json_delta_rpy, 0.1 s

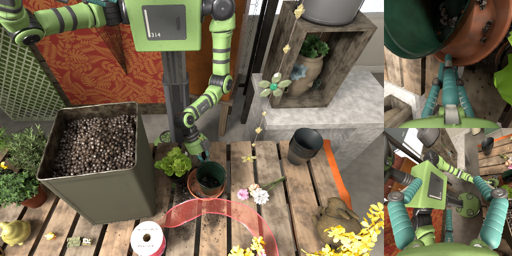R 328 -103 644, -35 80 -48, 93 37 -5, 102. L 496 154 27, 41 40 -82, 46 -87 -19, 11. Camera 970 96 867, -63 0 -78, 1 100 -2

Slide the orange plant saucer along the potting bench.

{"left": {"rotation": {"roll": 0.0, "pitch": -0.4, "yaw": 0.0}, "grip": 0.08}}
